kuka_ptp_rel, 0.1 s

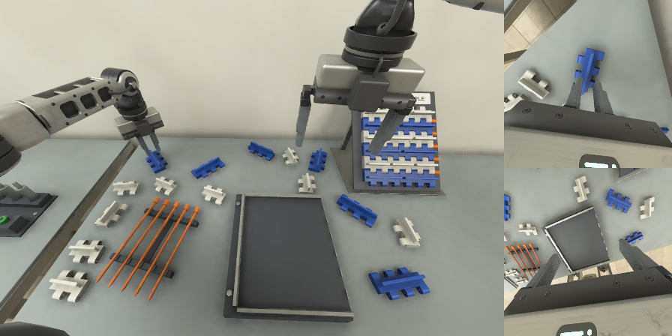R joints 111 29 -89 103 -70 97 -105, 395 -81 260, 0 0 -100, 0 -100 0, 110. L joints 76 50 -76 60 -99 88 -120, 537 410 61, 0 0 -100, 77 -64 0, 21. Torso joints 437. Base. Head 10 45. Camera 120 14 453, 70 12 -71, 17 -99 0

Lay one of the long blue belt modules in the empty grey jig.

L: PTP_REL {A1 -0.18, A2 -0.02, A3 -0.04, A4 -0.26, A5 -0.01, A6 -0.25, A7 -0.23}
